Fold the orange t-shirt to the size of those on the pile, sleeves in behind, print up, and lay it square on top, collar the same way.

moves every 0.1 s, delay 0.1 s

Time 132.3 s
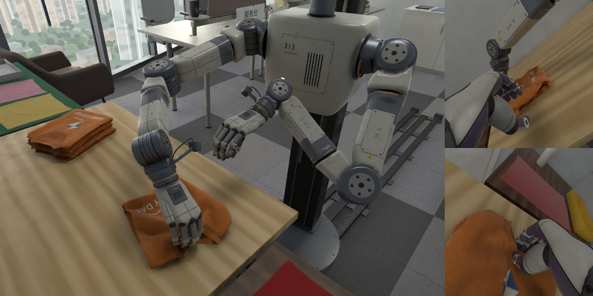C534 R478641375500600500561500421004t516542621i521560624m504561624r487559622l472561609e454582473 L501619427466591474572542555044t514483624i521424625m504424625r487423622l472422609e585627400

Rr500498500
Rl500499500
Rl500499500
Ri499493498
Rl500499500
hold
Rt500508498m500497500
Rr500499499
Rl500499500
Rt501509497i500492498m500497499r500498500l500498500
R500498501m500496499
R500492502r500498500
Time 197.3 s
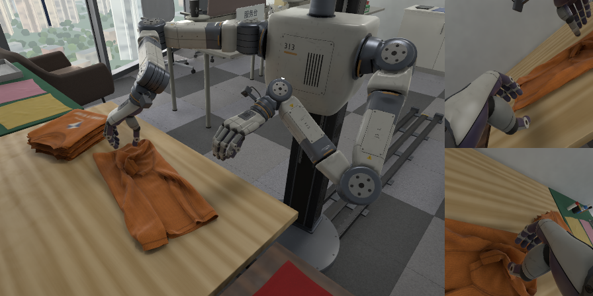C534 R426622446499600500402499482039t515520624i521574625m504574625r488574622l472576610e439564533 L501619427466591474572542555044t514483624i521424625m504424625r487423622l472422609e585627400

R503492499500483500500
R503493499500483500500t500498500i500502500r500502500l500502500
R503493499500483499500m500501500
R503494499500483499500t500498500i500502500m500502500r500502500l500502500
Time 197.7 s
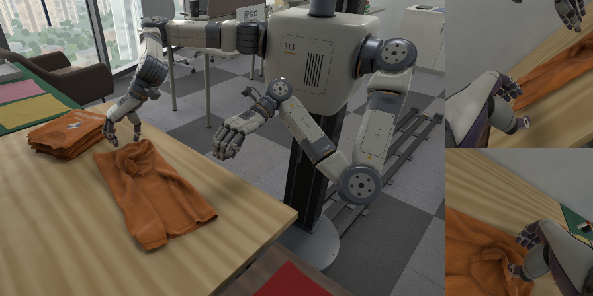C534 R427619445499600500407499463042t515519624i521576625m504576625r488576622l472578610e440563538 L501619427466591474572542555044t514483624i521424625m504424625r487423622l472422609e585627400

R503494499500483499500
R503496499500484500500
R502497499499490500500
hold
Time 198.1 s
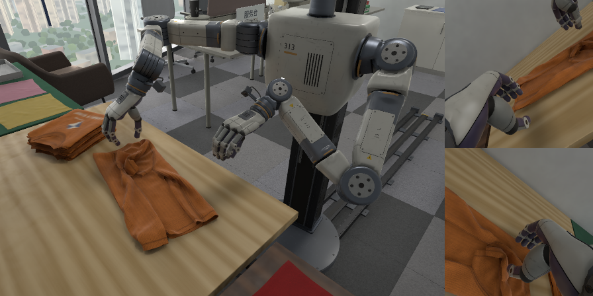C534 R428617445500600500418500443046t515517624i521578625m504578625r488578622l472580610e442563543 L501619427466591474572542555044t514483624i521424625m504424625r487423622l472422609e584627400

hold
R500500500500500500500
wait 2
R499507498t501504500i500499500r500498500l500498499
R499514497499501501500t501508499i500496500m500498500r500497500l500497499
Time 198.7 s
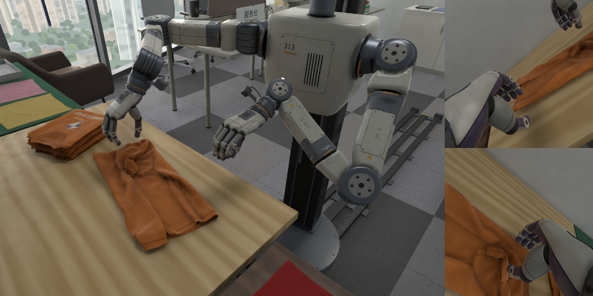C534 R429616445500600500422500438046t515517624i521578625m504578625r488578622l472580610e442563544 L501619427466591474572542555044t514483624i521424625m504424625r487423622l472422609e584627400

R499519496499501502500t500503500i500499500m501500500r500497500
R499518496498500502500t500506499i500496500m500497500r500496500l500497500
R499517496498500502500t500499500i500500501m501500500e499503496
R500517498498501502500t500504500i500497500m500499500r500497500l500497500e499501496
